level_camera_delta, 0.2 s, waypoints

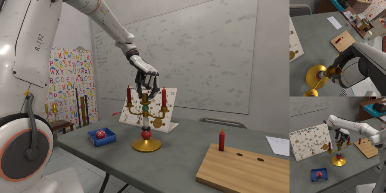R 0 114 721, -14 99 0, 93 13 -35, 21, tips 21 43 177, 34 85 178, 8 85 177, -14 61 80, -31 59 72. Base. Camera 378, 0 16 99, 100 3 0

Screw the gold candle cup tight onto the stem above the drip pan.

R501500500499551501485t502513497i499494498m501495498r500500500l501500501 B500500500
